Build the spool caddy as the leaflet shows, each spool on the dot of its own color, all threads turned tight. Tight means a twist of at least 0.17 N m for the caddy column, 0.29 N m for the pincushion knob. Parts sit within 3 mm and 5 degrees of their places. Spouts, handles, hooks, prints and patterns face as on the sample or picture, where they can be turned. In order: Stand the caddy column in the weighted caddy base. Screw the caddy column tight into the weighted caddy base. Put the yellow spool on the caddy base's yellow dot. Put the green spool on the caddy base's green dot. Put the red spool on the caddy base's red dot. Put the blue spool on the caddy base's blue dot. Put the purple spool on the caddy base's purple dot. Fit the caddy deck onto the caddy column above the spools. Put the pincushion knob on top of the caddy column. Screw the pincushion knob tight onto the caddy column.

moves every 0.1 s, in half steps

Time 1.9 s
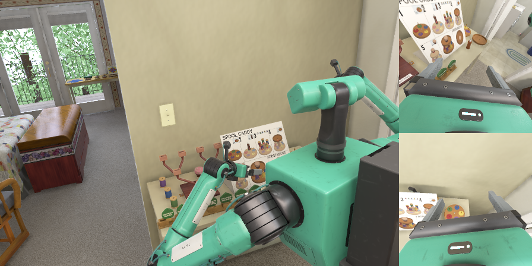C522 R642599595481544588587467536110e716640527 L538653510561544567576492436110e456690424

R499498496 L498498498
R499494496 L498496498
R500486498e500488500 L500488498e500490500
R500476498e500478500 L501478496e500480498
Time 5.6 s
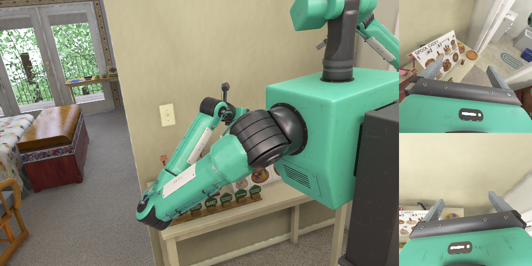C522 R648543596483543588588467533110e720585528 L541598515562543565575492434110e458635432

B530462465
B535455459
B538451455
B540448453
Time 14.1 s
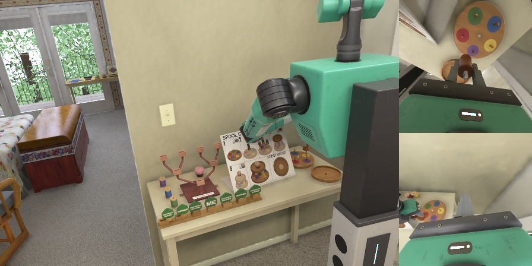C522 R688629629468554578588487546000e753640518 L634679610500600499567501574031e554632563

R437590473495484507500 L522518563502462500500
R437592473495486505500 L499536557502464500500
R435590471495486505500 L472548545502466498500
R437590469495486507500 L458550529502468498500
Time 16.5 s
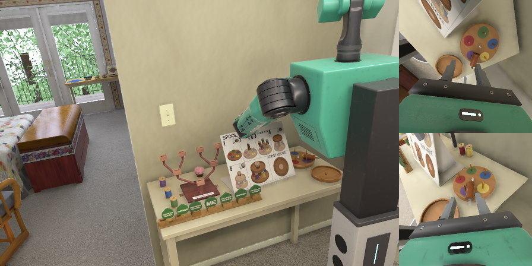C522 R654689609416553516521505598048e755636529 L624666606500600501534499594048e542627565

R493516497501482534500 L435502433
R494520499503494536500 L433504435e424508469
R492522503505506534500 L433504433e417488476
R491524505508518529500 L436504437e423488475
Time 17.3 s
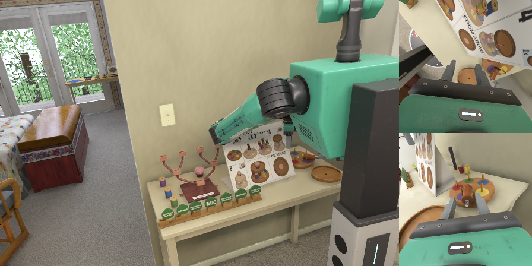C522 R652698612407519531532502595048e735656514 L601666583501600500534500594048e515628553

R496512503504512497500
hold
R498500498
hold
hold
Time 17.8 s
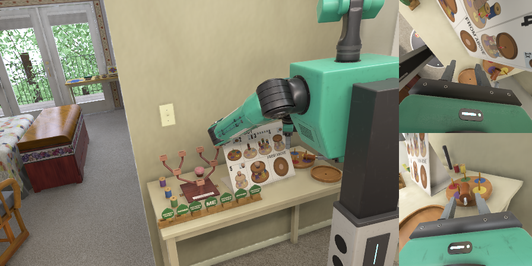C522 R651700613409519536537500593048e733657511 L600667583500600500534500594048e514628553

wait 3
R499496496
hold
hold
R498498498
hold
R492500501
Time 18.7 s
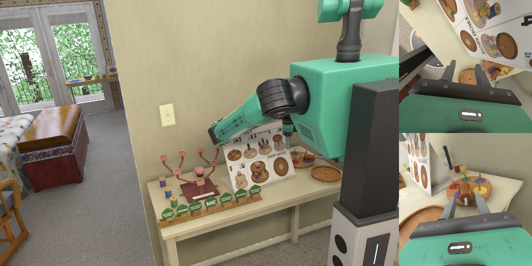C522 R651700612409519536537500593048e733657511 L600667583500600500534500594048e514628553

R481508505500502500500
R467512509500504500500
R459512512
R461508512
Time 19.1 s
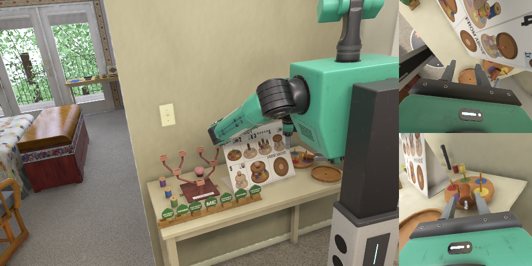C522 R645702615409519538538500592048e729659513 L600667583500600500534500594048e514628553

R471506508
R479502505
R488500502 L499498496
R494498501
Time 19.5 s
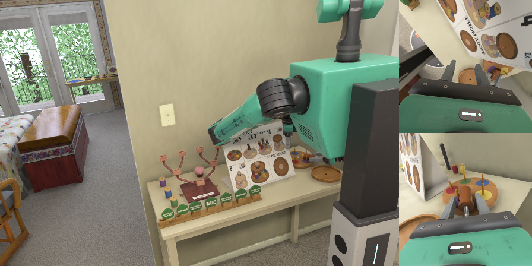C522 R641703616409519538539500592048e726661516 L600667583500600500534500594048e514628553

hold
hold
R500498498500500500460
R500498498500500500460
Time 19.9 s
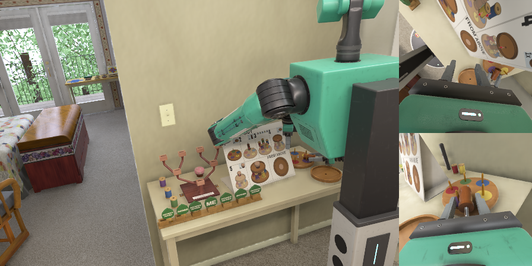C522 R641703616409519538539500592042e726661516 L600667583500600500534500594048e514628553

R498498498502500500460
R498498498502500500490
R500498498500500500490
R502488502497500496490
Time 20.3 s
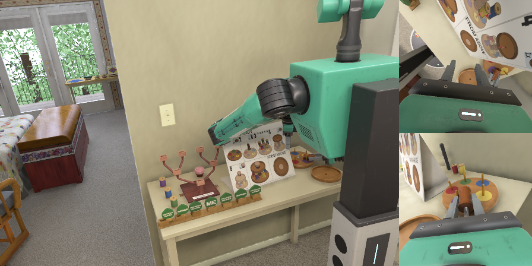C522 R640703617409519538539500592031e726661516 L600667582500600500534500594048e514628552

R505474503497500490500
R505468507493498479500
R505470505489498469500
R505472505488498463500
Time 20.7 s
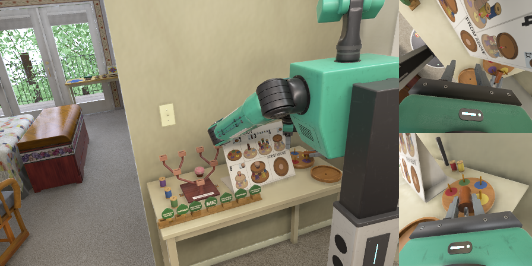C522 R641698618413534536538499593031e738652524 L600667582500600500534500594048e514628552

R501474504488498463500e566424589
R495476505487498466500e536442579
R487480506486498464500e506470564
R483484507486498464500
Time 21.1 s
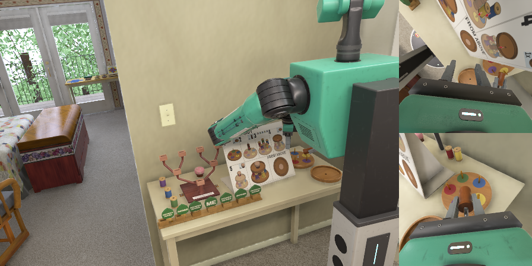C522 R641694619425558530535498594031e747640540 L600667583500600500534500594048e514628552

R479488507486500464500
R477490506486500464500
R477490506486500462500
R479488505486498462500
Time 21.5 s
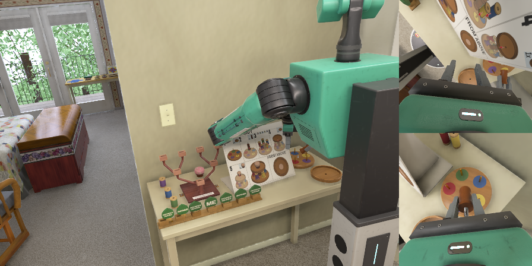C522 R636692621443579523534498594031e740642550 L600667582500600500534500594048e514628552

R479486505486498462500
R481486505486498464500
R480484503486500464500
R480482503486498464500
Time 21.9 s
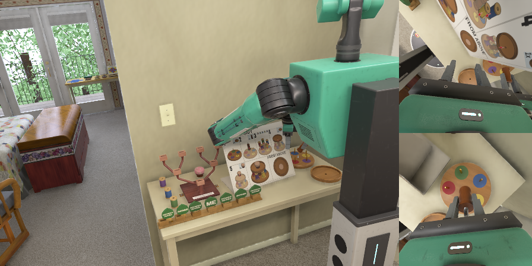C522 R632689623467593514532498595031e728642564 L600667583500600500534500594048e514628552

R480482503486498464500
R480482503488498463500
R480484503488498461500
R484496502486498462500
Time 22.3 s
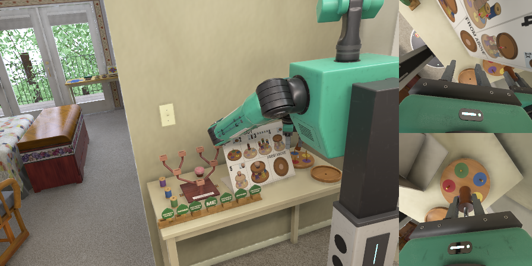C522 R628686624493600504530498595031e713639576 L600667583500600500534500594048e514628552

R490512502486498464500
R496520499489498469500e444486533
R500516498492500477500e462478532
R502512498496500486500e479482521
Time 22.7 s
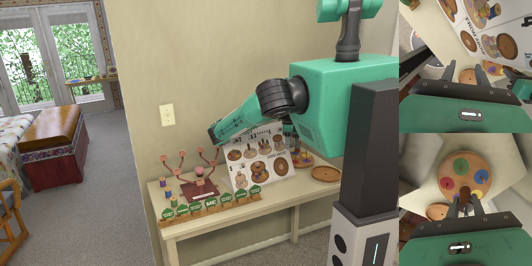C522 R627689624514599497529499596031e702636584 L600667583500600500534500594048e514628552

R502510498e489492510
R501510496
R500506498500500500500
R500504498
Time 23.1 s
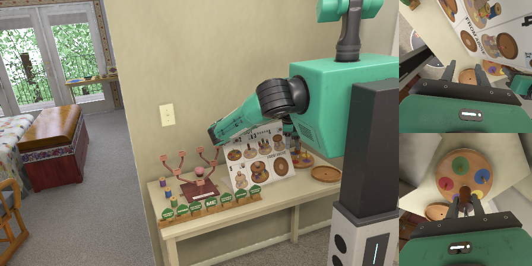C522 R627692624518598495529499596031e701635585 L600667582500600500534500594048e514628552

hold
hold
hold
R502506498
R504514497498500500500
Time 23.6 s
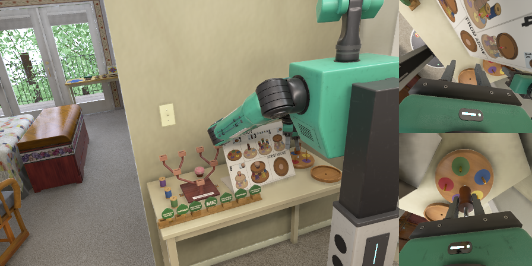C522 R627692624518598495529499596031e701635585 L600667582500600500534500594048e514628552

R504514497
R502508498
R500504498
R500502498
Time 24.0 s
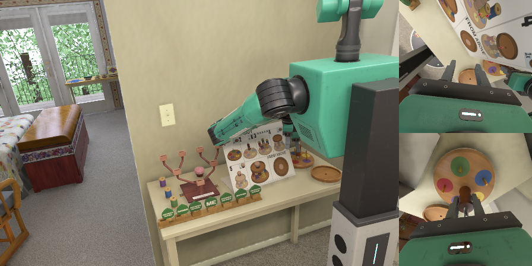C522 R628695624518598494529500596031e701636584 L600667583500600500534500594048e514628552

hold
R500500498
hold
hold
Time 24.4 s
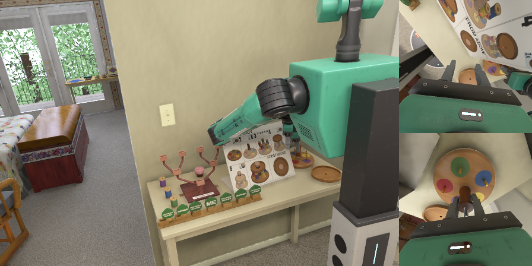C522 R628696624518598494529500596031e700636584 L600667583500600500534500594048e514628552

hold
R500500498
R500504498502500500500
R500510498
R500510498
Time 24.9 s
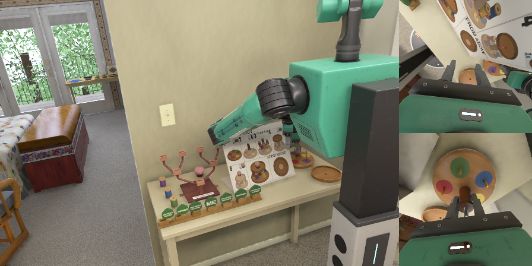C522 R628698624518598495529500596031e700636584 L600667582500600500534500594048e514628552

R500510498
R500510498
hold
hold
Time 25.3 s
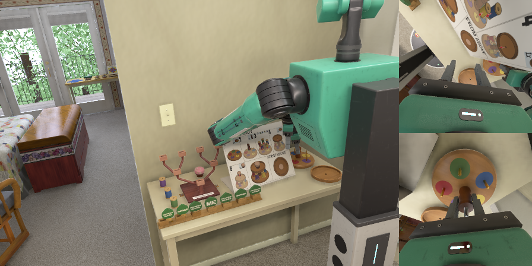C522 R628699624518598495529500596031e700637584 L600667582500600500534500594048e514628552

hold
R500506498500500500511
hold
hold
R502498498
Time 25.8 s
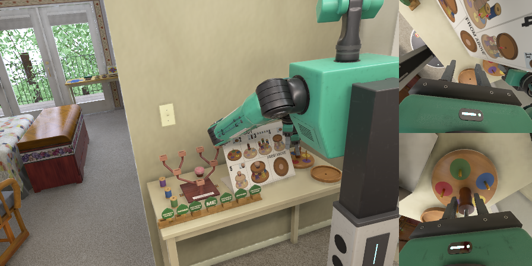C522 R628700624519598494529500596042e700637584 L600667583500600500534500594048e514628552

R501482496
R502460498
R500440498502500502500
R498432498503500504500
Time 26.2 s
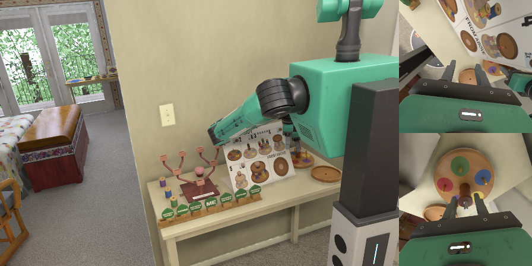C522 R628693624518598495529500596042e701635585 L600667582500600500534500594048e514628552

R500436498504500512500
R502448498506500525500
R511470494509500533500
R525492492509500535500
